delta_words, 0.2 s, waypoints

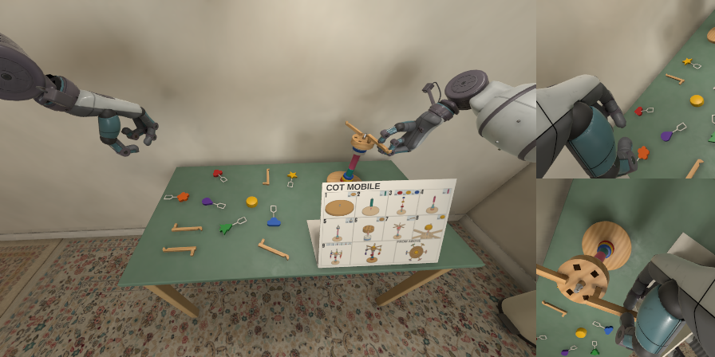R 395 353 546, -94 35 -3, 35 94 -5, 0, tips 24 43 133, 27 70 136, 9 56 78. L -351 280 420, 0 100 1, -35 1 -94, 8, tips 24 -38 133, 26 -79 136, 9 -54 93. Base. Head -2 43. Camera 645, 0 69 73, 100 0 0

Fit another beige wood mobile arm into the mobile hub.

R left 4 down 4 cw 1 open 1t501506498i501494497m500499500 L right 1 up 1 near 1 close 1t501501500i501500500m500500500 B500500500
